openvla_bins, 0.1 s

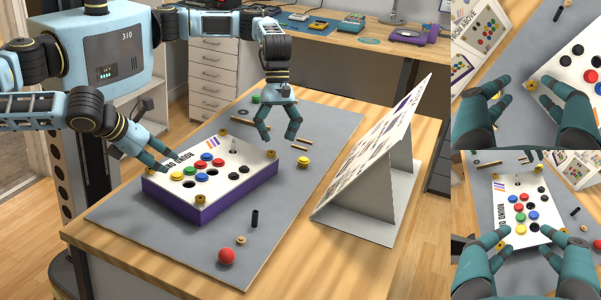R -144 13 994, 53 41 74, 61 42 -67, 44, tips 18 -30 131, 19 30 131, -19 30 131, -19 -30 131. L 133 -37 1142, 2 99 14, -99 4 -13, 46, tips 19 31 131, 19 -31 131, -19 -31 131, -19 31 131. Base. Camera 679, 3 -86 -52

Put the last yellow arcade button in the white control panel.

128 128 128 128 128 128 100 128 128 128 128 128 128 128 128 128 128 128 128 143 133 135 129 130 129 105 128 128 128 128 128 128 128 128 128 128 128 128 128 128 128
